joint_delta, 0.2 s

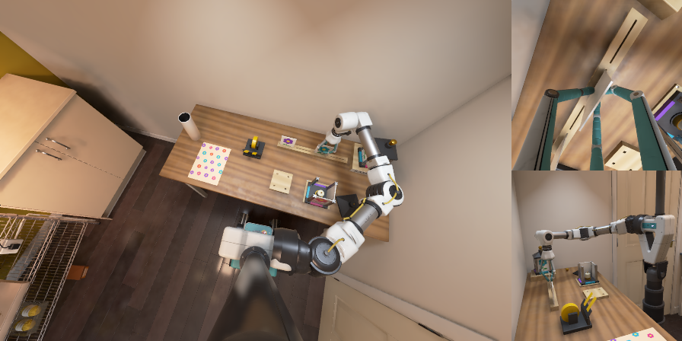R joints 76 48 -70 72 -103 94 27, 622 -312 920, 0 -1 -100, -100 10 0, 7, tips 0 -12 199, 8 5 199, -8 5 199. Torso joints 371. Base. Camera 56 1 1871, 35 7 -93, 19 -98 -1

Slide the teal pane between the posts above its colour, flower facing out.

R500500500500500500500493t500504500i496498500m504498500 B500500500
